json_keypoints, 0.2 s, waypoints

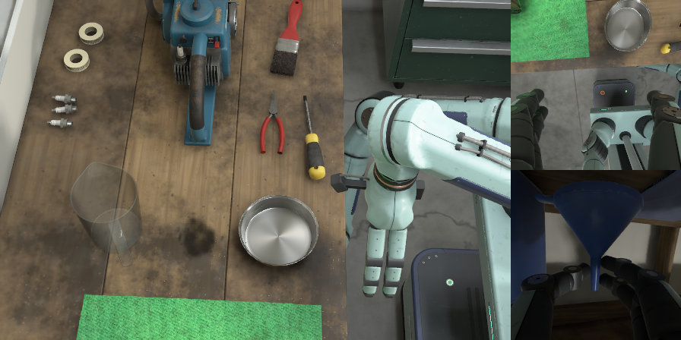R 772 -126 148, 97 21 -11, -21 98 0, 13, tips 0 -19 176, 15 16 178, -15 16 178. L 496 192 907, 0 0 -100, 0 -100 0, 152, tips 0 92 177, 15 -91 178, -15 -91 178. Camera 659 766 1999, 3 -53 -85, -100 -5 0
{"right": {"points": [655.8, -151.1, 161.8, 775.8, -142.2, 148.5, 769.0, -110.3, 148.4], "thumb": [0.0, -19.2, 176.3], "index": [15.2, 16.3, 178.5], "middle": [-15.2, 15.6, 178.0]}, "left": {"points": [496.1, 192.2, 1027.1, 496.0, 106.0, 907.2, 496.1, 278.3, 907.1], "thumb": [0.0, 92.0, 176.6], "index": [15.2, -90.6, 178.0], "middle": [-15.2, -90.6, 178.0]}}

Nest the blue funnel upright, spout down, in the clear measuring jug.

{"right": {"points": [655.7, -150.6, 160.6, 774.5, -135.6, 148.2, 770.4, -116.1, 148.2], "thumb": [0.0, -12.9, 174.1], "index": [15.2, 11.0, 176.8], "middle": [-15.2, 12.6, 176.8]}, "left": {"points": [496.0, 192.3, 1027.3, 496.1, 106.1, 907.3, 496.1, 278.4, 907.3]}}
